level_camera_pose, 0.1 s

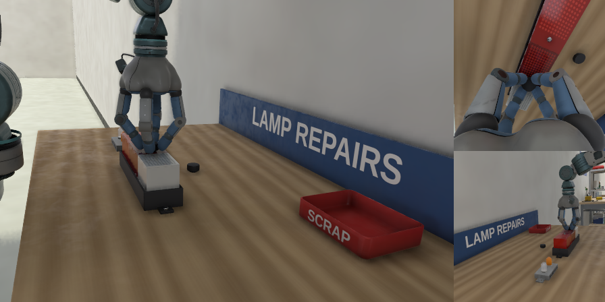R -135 182 704, 1 100 0, 100 -1 2, 19, tips 0 -19 156, 18 0 156, 0 19 157, -20 0 157. Base. Camera 1130, 1 27 96, 100 -5 0
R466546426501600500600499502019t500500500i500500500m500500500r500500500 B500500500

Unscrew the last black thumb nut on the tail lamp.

R466545426500600500585500553004t500538471i450500450m500446446r553500448
